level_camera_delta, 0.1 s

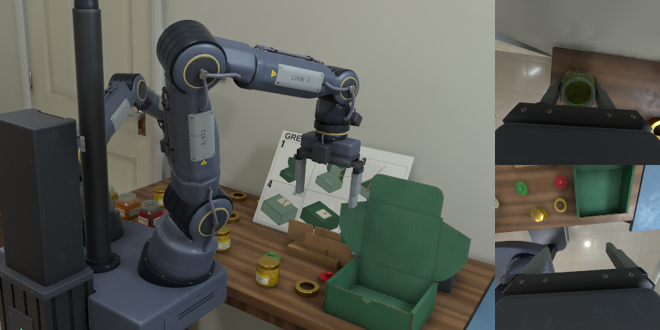R 175 394 1030, 0 100 0, 81 0 -58, 110. L -219 639 1867, 14 97 22, 84 0 -54, 61. Base. Camera 686, 1 31 95, 100 -4 0

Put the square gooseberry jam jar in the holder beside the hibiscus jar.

R500500500 L500500500500500500485 B500500500
